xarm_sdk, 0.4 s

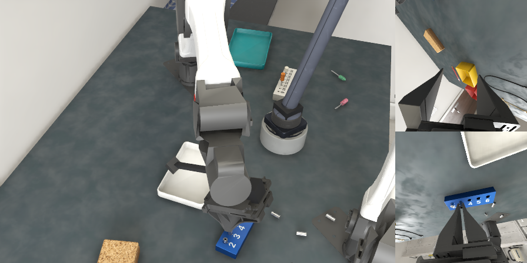R 249 148 37, -17 32 -93, -87 -49 -1, 7. L 324 354 129, 54 -44 -72, 1 86 -51, 75. Camera 534 513 709, -37 -62 -69, -86 52 0
right.set_servo_cartesian([249.1, 147.7, 36.7, -179.6, 21.6, -60.8])
right.set_gripper_position(77)
left.set_servo_cartesian([323.5, 354.0, 128.6, -144.8, 27.8, -162.6])
left.set_gripper_position(850)

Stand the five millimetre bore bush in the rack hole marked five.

right.set_servo_cartesian([247.4, 145.6, 56.8, -178.8, 22.1, -60.4])
right.set_gripper_position(0)
